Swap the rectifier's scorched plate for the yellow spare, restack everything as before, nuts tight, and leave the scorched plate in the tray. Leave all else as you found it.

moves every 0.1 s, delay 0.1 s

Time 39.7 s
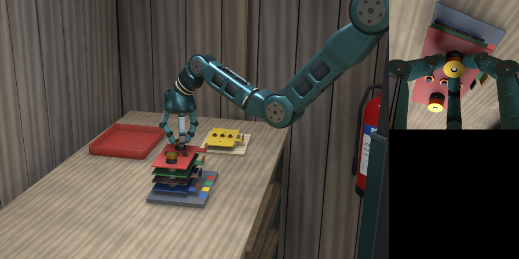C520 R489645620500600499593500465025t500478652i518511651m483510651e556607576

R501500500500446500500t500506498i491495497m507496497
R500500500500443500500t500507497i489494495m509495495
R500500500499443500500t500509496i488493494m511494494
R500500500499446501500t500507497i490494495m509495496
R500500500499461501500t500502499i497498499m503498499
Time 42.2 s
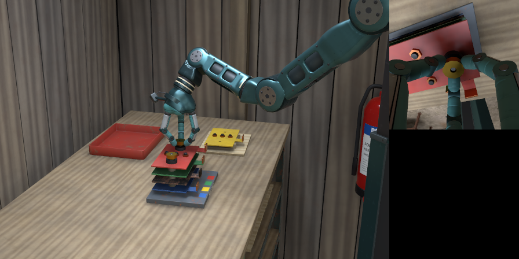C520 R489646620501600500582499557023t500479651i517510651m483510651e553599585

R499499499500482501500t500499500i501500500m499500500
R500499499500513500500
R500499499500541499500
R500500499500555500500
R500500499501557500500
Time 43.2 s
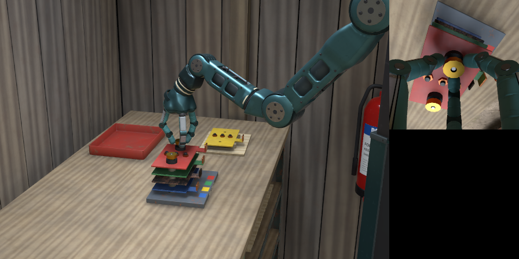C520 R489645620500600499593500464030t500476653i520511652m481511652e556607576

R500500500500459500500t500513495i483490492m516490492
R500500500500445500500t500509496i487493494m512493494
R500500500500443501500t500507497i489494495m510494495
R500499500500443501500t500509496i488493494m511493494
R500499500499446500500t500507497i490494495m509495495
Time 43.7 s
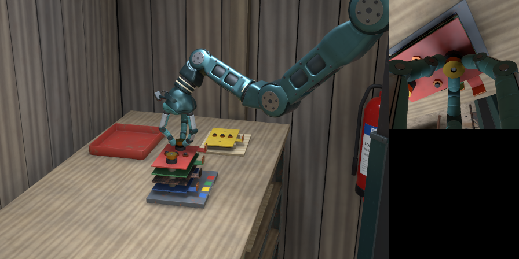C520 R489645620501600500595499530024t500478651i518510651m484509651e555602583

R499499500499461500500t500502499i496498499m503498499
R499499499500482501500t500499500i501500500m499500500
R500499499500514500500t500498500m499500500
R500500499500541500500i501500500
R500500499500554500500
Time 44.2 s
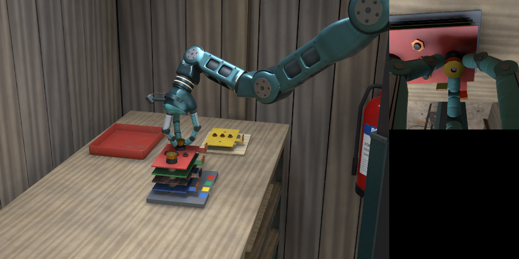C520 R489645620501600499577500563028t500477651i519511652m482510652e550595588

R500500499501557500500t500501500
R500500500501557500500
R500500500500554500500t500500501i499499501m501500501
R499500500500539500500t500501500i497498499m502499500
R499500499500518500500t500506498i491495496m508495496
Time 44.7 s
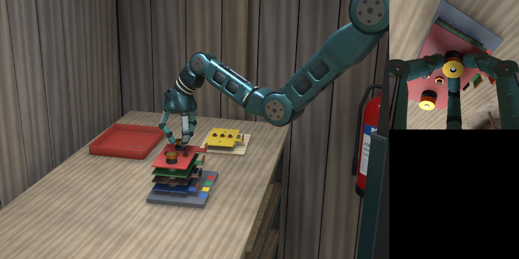C520 R489645620500600499595499470028t500477652i519511652m482511652e556606578

R500500500500486500500t500510495i486492492m515492492
R500500500500459500500t500508496i488493493m512493493
R500499500500446500500t500505498i491495496m509495496
R499499500500443501500t500506498i491495496m509495496
R499499500500443501500t500508497i489494495m510494495
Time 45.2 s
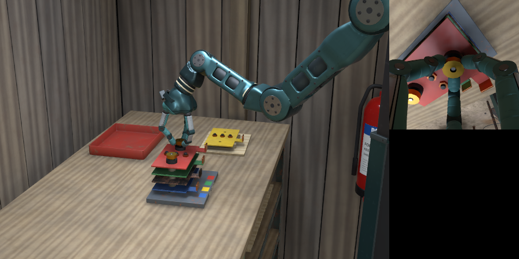C520 R489645620501600500598499520024t500478651i517510651m483510651e556604581

R499499500499446501500t500506498i491495496m509495496
R499499499499461500500t500502500i497498499m503498499
R499499499500482500500t500499500i501500500m499500500
R499500499500514500500t500498500
R500500499500541500500
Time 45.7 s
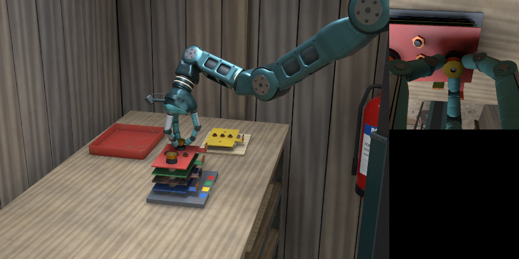C520 R489645620500600500566500575027t500478652i518510652m482511652e550593589

R501500499500554500500
R500500499501557500500
R500500499501557500500t500501500
R500500500501554500500t500500501i501501501m499501501
R500500500501540500500t500503501
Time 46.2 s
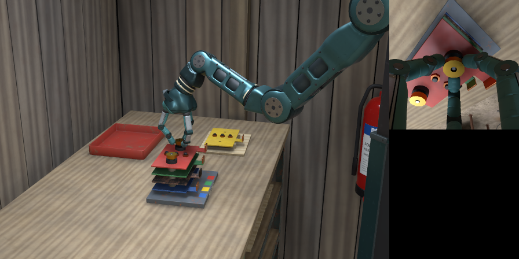C520 R489645620500600499599500487028t500477651i519511652m482511652e556605580

R499500500501519500500t500501500i499499500m501499500
R500500500500486500500t500506497i491495496m509495496
R501501500500459500500t500508496i487493494m512493494
R501500501500446500500t500506497i490494495m508495496
R500500501500443500500t500507497i490494495m509495496
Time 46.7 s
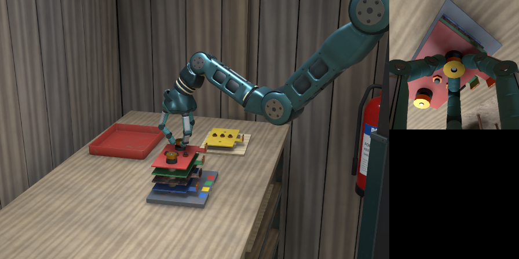C520 R489645620500600500600500499024t500478651i518510652m484509651e556606578

R500500500499443500500t500508497i489493495m510494495
R500499500499446501500t500507498i491495496m508495496
R500499500499461501500t500502500i497498499m503498499
R499499500499481500500t500499500i501500500m499500500
R500500500500513500500t500498500m499501500
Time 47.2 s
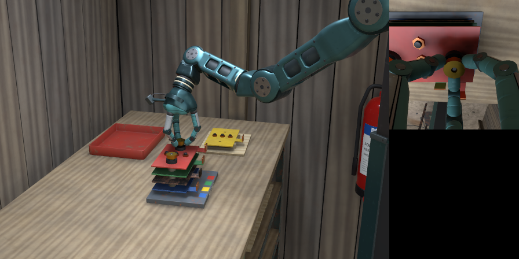C520 R489645620500600500566500575025t500478652i518511652m483510651e550594589

R500500500501541500500
R501500499500555499500
R500499499500557500500
R500500499500557500500t500501500
R499500499500554500500t500499501i499499501m498501501
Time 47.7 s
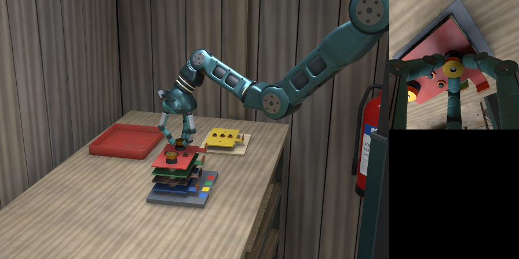C520 R489645620501600499600499507028t500476652i519511652m482511652e555603582

R499500499501539500500t500502499i497498499m502499499
R499500499501518500500t500507497i491495495m509495496
R500500500500486500500t500512495i485491492m515491492
R500500500500459500500m515491493
R500500500500446500500i486492493m513492493
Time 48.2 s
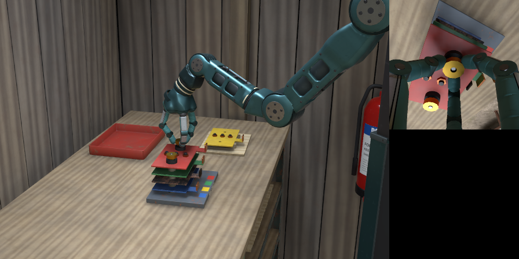C520 R489645620501600500598499479023t500479651i517510651m483510651e556606577

R500500500499443500500
R499500500499443500500
R499499500499446501500t500507497i490494495m510494495
R499499499499461501500t500502499i496498498m503498498
R499499499500481501500t500499500i501500500m499500500
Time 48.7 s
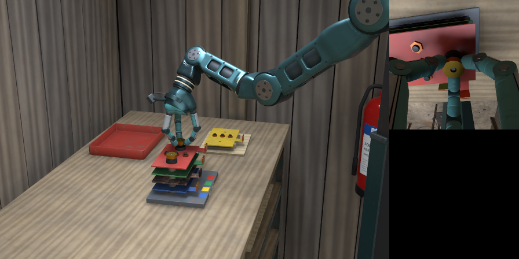C520 R489645620500600499571500570024t500479651i517510651m483510651e551596588

R500500499500513500500
R500500499501541499500t500499500
R500500499501555499500
R500500499500557500500
R501500500500557501500
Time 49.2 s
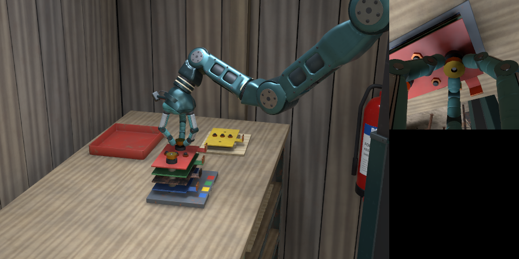C520 R489645620501600500596499528028t500477651i519511652m482510651e554600584

R500500500501555500500t500500501i501501500m500500501
R499500500501539500500t500498501i501501501m498501501
R499500500501522500500t500503499i495497498m505497498
R500500500501509500500t500509497i488493495m511493495
Rt500506498i491495496m508495497
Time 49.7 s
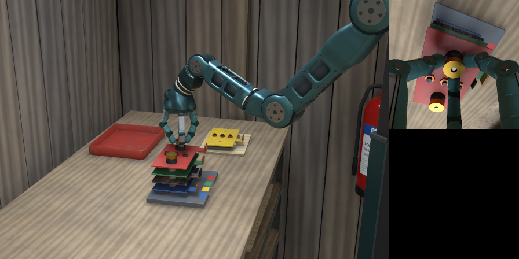C520 R489645620500600499591500459026t500477651i519511652m483510651e556607576

R500499500500500500500t500503499i493496497m506497498
Rt500504498i492495496m508496496
R500500500500496500500t500506497i490494495m510495495
R500500500500477500500
R501500500500457500500t500506498
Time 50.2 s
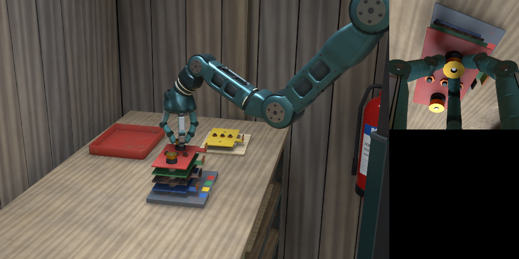C520 R489645620500600500593500464024t500479651i518510651m483510651e556607576

R500500500500446500500
R500500500499443500500t500507498i488494495m510494495
R500499500499442500500t500508497i487493494m512493494
R500500500500446501500t500507497i489494495m510494495
R500500500500461501500t500502499i496498499m503498499
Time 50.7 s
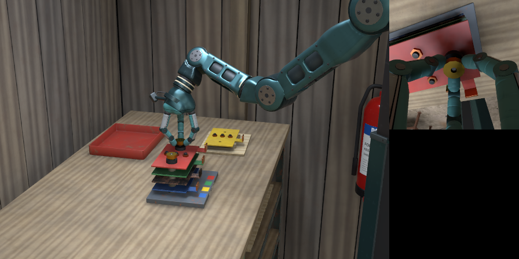C520 R489645620501600500582499558024t500479651i518510651m483510651e553599586

R500499499499482500500t500499500i501500500m499500500
R500499499500514500500t500498500i501501500
R500500500500541500500t500499500
R500500499500554500500
R500499499500557500500
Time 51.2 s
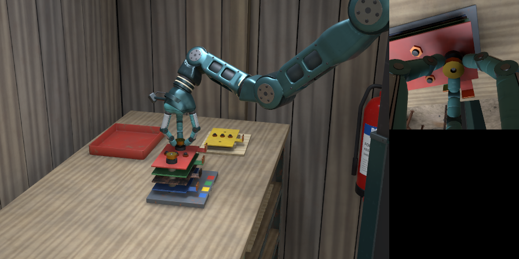C520 R489645620501600499588500547028t500477651i519511652m482511652e552598586

R500500499501557500500t500501500
R500501500501554500500t500498501i499499501m500500501
R499500500500539500500t500501500i497498499m502499500
R499499500500518500500t500506498i491495496m508495496
R500500500500486500500t500511495i486492492m515492492
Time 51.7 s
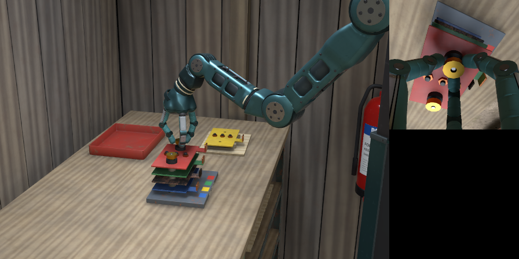C520 R489645620500600499593499463027t500477652i518510652m481511652e556607577

R500500500500459500500t500508497i488493494m513493494
R500499500500446500500t500505498i492495496m509495496
R499499500500443501500t500506498i491495496m509495496
R499499500500443501500t500508497i489494495m511494495
R499499500499446501500t500506498i491495496m509495496
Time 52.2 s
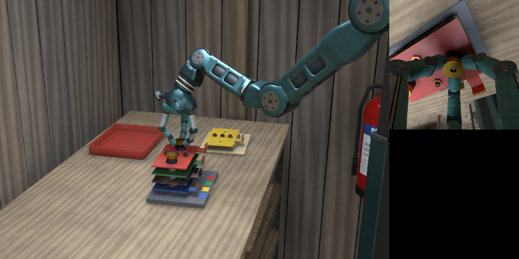C520 R489645620501600500592500540024t500479651i517510651m483510651e555602583

R499499499499461500500t500502499i497498498m503498498
R499499499500482500500t500499500i501500500m499500500
R500500499500513500500t500498500
R500500499500541500500t500499500
R501500499501555500500
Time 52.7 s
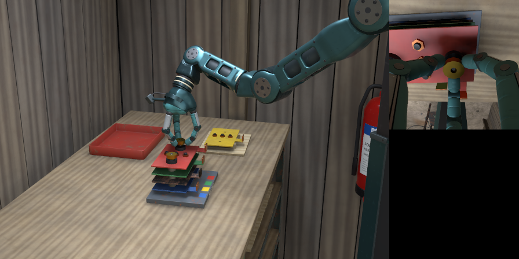C520 R489645620500600499577500564028t500477651i518511651m481511652e550594589

R500500499501557500500
R500500499500557500500
R500500500500554500500t500500501i501501501m501500501
R499500500501539500500t500502501m499501501
R500500500501518500500t500501500i498499499m502499499
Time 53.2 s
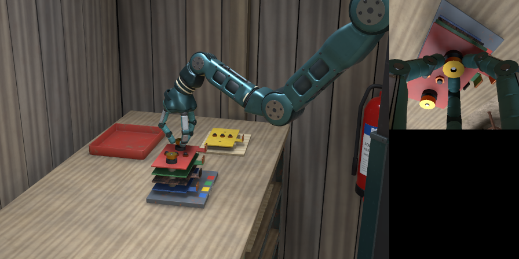C520 R489645620500600499596500471028t500476652i519511652m482511652e556606578

R500500500500487500500t500505498i491495496m508495496
R501500500500459500500
R500500500500446500500i493496497m505497498
R500500500500443500500t500505498i492495497m506496497
R500500500500443500500t500506497i491494496m508495496
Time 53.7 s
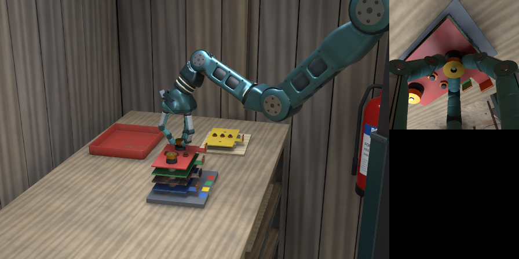C520 R489645620501600500598499520025t500478652i518511652m483510651e556604581

R500500500499446501500t500505498i493495497m507496497
R500499500499461501500t500501499i498498499m502499499
R500499500500482501500t500499500i501500500m499500500
R500499500500514500500t500498500i501501500m499501500
R500500500500541499500
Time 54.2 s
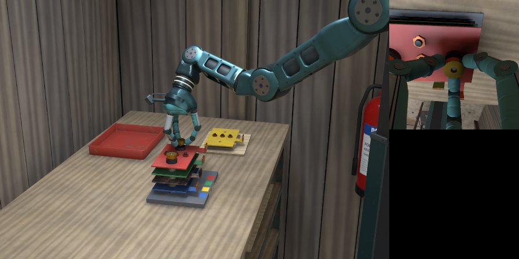C520 R489645620500600500566500575027t500477651i519511652m482510651e550593589

R500500499500554500500
R500500499501557500500
R500500499501557500500
R500500499500554500500t500500501i499499501m500500501
R499500500500539501500t500503501i498499501
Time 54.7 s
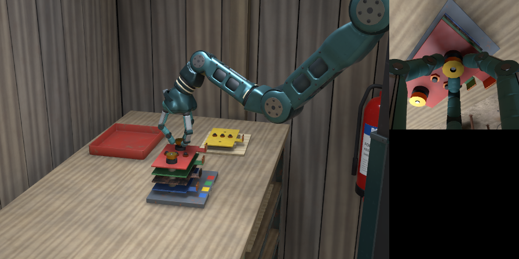C520 R489645620501600500599499487029t500476651i520511652m482511651e556605579

R499500500500518500500
R500500500500486500500t500501500i497498499m503498499
R500500500500459500500t500504497i492495495m509495496
R501500500500446500500t500509495i487492492m513492493
R500500500500443500500t500511495i485491492m514492492
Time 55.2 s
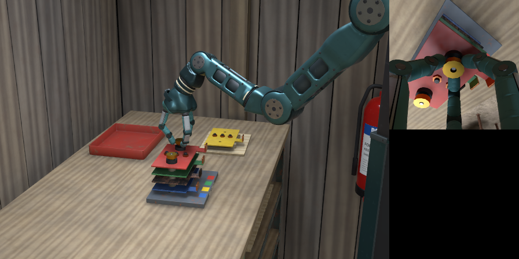C520 R489645620501600500600499499024t500478652i517510652m483510652e556605579

R499499500500443501500i486492493
R499499500499446501500t500508497i490494495m510494495
R499499500499461501500t500502499i496498499m503498499
R499499499500482500500t500499500i501500500m499500500
R500499499500514500500t500498500m499501500
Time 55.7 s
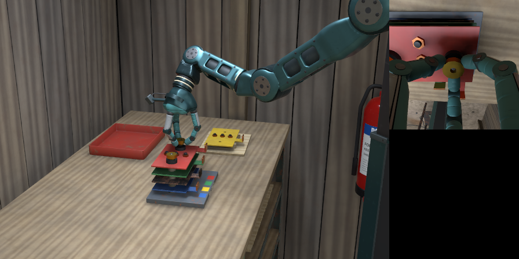C520 R489645620500600499566501575025t500478651i517510652m483510652e550594589

R500499499500540500500i501500500
R500500499500553500500
R500500499500555500500
R500500499501556500500t500501500i500500499
R500500500501553500500
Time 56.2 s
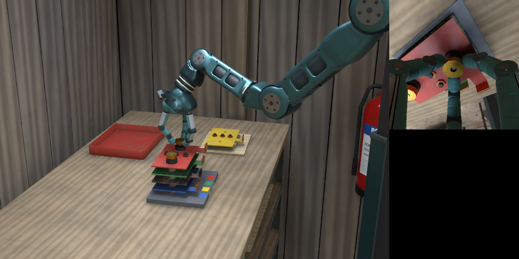C520 R489645620500600499600500509028t500477651i519511652m482511652e555603582

R499500500500538500500
R499500499500522500500
R500499500500509500500
Rt500500501i502501501m499501501
R501499500t500503501
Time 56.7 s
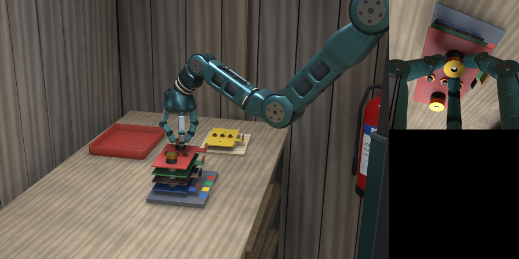C520 R489645620500600499592500461028t500477651i519511651m481511652e556607576

R500498500500497500500t500499501
R500499499500484500500t500503498i495497498m506497497
R501500500500469499500t500506497i490495496m510494495
R501500500500462500500t500509496i488493495m512493494
R500499501500460501500m510494496
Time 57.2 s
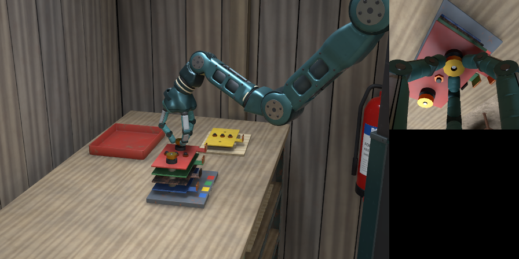C520 R489644620501600500599499490024t500479652i518510651m483510651e556606578

R499499500500461501500t500510496i489494495m511494495
R499500499500463500500t500512495i488493494m512493494
R500500499500472500500t500512495i486492493m515491492
R500500501500482500500
R500499502500490500500t500509496m514492493
